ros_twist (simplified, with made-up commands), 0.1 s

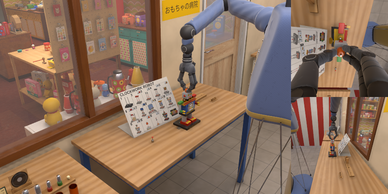R 585 -238 262, -1 3 -100, -95 31 2, 14, tips 0 -18 176, 15 17 177, -15 20 178. Base. Camera 20 1373 1000, 43 -80 -42, -89 -46 -5

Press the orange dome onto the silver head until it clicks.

twist: {linear: {x: -0.006, y: -0.001, z: 0.005}, angular: {x: 0.00, y: 0.00, z: 0.00}}
gripper: {position: 0.000}
thumb: {thumb_x: 0.000, thumb_y: -0.035, thumb_z: 0.016}
index: {index_x: 0.000, index_y: 0.029, index_z: 0.012}
middle: {middle_x: 0.000, middle_y: 0.037, middle_z: 0.015}
cmd_vel: {linear: {x: 0.000, y: 0.000}, angular: {z: 0.00}}
